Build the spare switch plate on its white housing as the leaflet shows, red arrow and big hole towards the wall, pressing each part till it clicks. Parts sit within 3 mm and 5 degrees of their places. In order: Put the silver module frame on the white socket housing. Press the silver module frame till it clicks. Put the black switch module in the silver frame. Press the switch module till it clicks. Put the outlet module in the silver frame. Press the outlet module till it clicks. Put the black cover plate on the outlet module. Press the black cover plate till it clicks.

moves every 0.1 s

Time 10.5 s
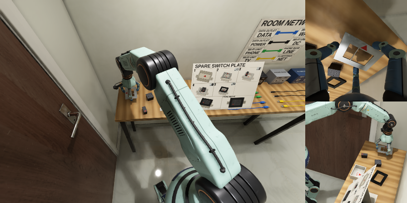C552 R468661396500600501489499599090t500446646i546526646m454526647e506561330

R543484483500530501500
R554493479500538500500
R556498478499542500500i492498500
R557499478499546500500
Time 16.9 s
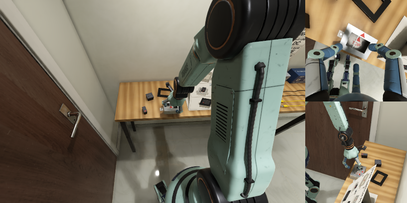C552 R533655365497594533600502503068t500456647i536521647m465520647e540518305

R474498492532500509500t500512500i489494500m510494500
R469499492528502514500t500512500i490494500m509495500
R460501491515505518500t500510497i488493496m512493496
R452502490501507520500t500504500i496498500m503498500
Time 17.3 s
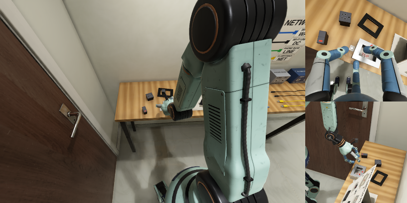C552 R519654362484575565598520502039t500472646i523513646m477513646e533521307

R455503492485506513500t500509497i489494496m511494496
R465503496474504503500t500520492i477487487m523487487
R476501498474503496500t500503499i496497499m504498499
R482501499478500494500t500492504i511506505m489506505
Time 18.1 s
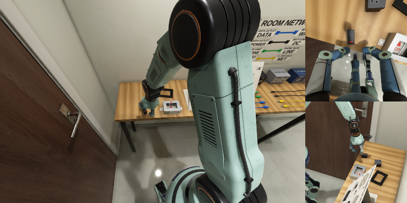C552 R497656358493599514598509482036t500474647i523513646m478513647e524523306

R489507500487499493500
R494506499492499496500
R498503499
hold
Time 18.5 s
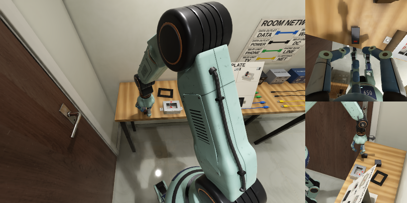C552 R494658357500600500599500483037t500474647i523513646m477513647e521527310

hold
R498502505
R496504509500501500500
R494507512
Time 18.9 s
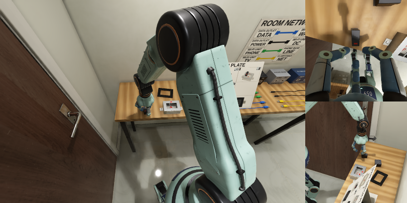C552 R493659359500600500598500482037t500474647i523513646m477513647e520529312

R493509515500501500500
R494511512
R497512507
R499510502
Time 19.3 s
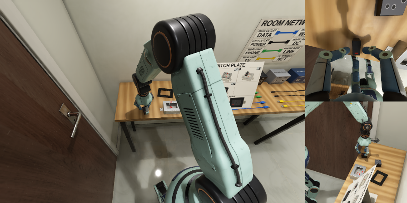C552 R491664364500600500598500481037t500474647i523513646m477513647e518534316

R499507501
R500506500
R500505500
hold
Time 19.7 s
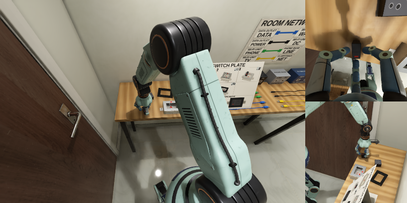C552 R491666364500600500598500481037t500474647i523513646m477513647e517536318

hold
R500500500
hold
Rt500506500i496498500m504498500
hold
Rt500506500i496498500m505498500
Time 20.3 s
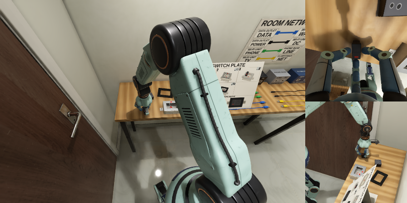C552 R491666364500600500598500481030t500478647i521512646m480512647e517536318

Rt500506500i496498500m505497500
Rt500506500i496498500
Rt500504498i495497498m505497498
Rt500512493i485491491m515491491
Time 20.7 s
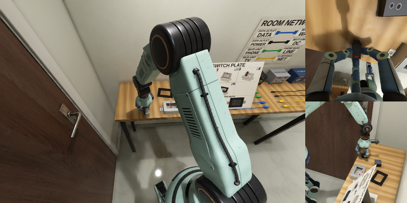C552 R491666364500600500598500481025t500482648i519511647m482511647e517536318

Rt500519489i476485485m524486484
Rt500521489i475485484m525485483
Rt500520489
Rm523487485
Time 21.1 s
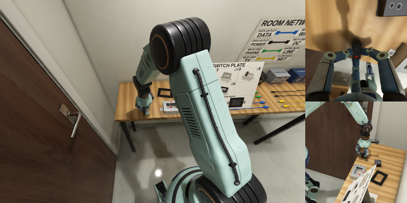C552 R491666364500600500598500481021t500483646i517511646m484509645e517536318

Ri476485484
hold
R500499500
R500495500
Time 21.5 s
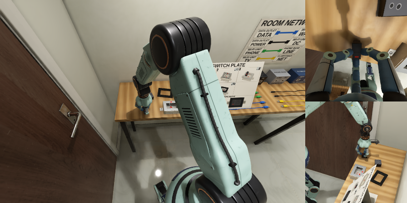C552 R491666364500600500598500481021t500483646i517511646m484509645e517536317

R500491500500501500500
R500487500
R501483500500502500500
R505477501500504500500i477484484
